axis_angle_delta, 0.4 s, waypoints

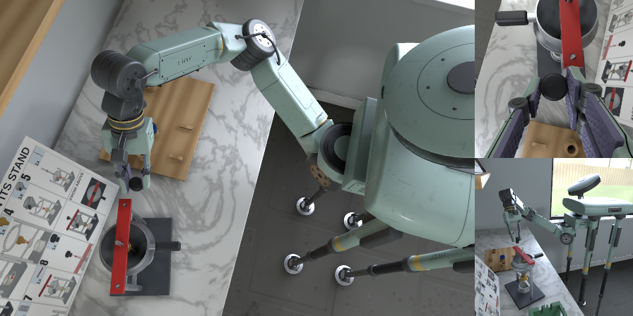R 656 208 276, -11 48 -87, 98 22 0, 27. Base. Camera 428 382 1045, 4 -34 -94, -97 -26 5

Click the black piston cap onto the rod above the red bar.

position: -0.7 8.4 3.9; rotation: 0.11 0.00 -0.99 6.1; gripper: 1.6
base: 0.0 0.0 0.0
